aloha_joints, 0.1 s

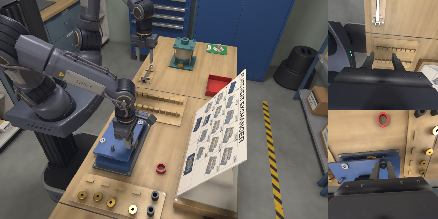R joints 22 25 23 104 -36 57 20, 444 -267 112, 0 0 -100, 0 -100 0, 21. L joints -41 12 -24 111 -16 65 115, 371 155 202, 0 0 -100, 100 0 0, 50. Torso joints 482. Base. Camera 668 -753 756, -15 72 -67, 97 24 4
[-0.707, 0.204, -0.416, 1.945, -0.282, 1.126, 2.004, 0.45, 0.376, 0.439, 0.394, 1.816, -0.623, 1.003, 0.347, 0.19, 0.482, 0.000, 0.000, 0.000]

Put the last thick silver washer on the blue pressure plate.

[-0.707, 0.204, -0.416, 1.945, -0.282, 1.127, 2.004, 0.45, 0.377, 0.445, 0.390, 1.820, -0.628, 0.993, 0.350, 0.00, 0.482, 0.000, 0.000, 0.000]
